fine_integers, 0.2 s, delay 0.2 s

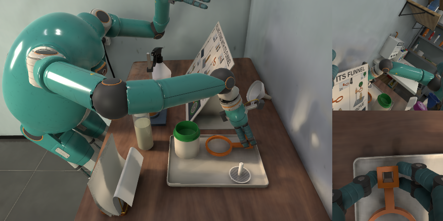R 717 -264 52, 42 2 -91, 5 -100 1, 20, tips 0 -19 145, 12 19 146, -12 19 146. L 518 63 413, 51 -86 4, -78 -44 45, 126, tips 0 75 145, 12 -74 147, -12 -74 147. Camera 557 -866 613, -13 79 -60, 99 11 -7
71681,-26353,5182,-30619,-773,-6745,2018,0,-1852,14481,1152,1865,14635,-1152,1886,14623,51793,6342,41304,16132,-4729,12770,12610,0,7515,14544,1151,-7409,14653,-1152,-7409,14653

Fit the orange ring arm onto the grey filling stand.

71383,-26657,13780,-30265,-2464,-6643,547,0,188,13606,1151,260,14036,-1151,281,14020,51789,6361,41298,16131,-4730,12774,12610,0,7516,14544,1152,-7410,14652,-1151,-7410,14652
